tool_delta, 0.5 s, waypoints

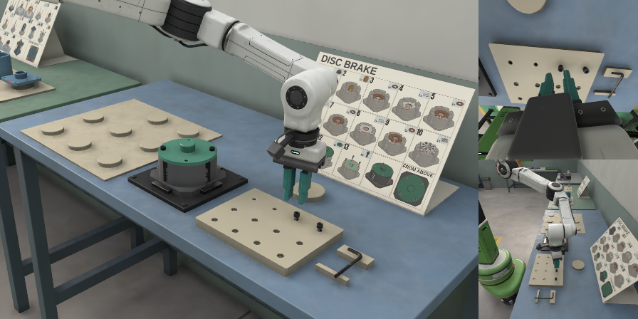R 134 569 1019, -1 100 0, 88 1 -47, 22. Base. Camera 641, 1 43 90, 100 -3 0

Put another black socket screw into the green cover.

R500507536499500491500 B500500500
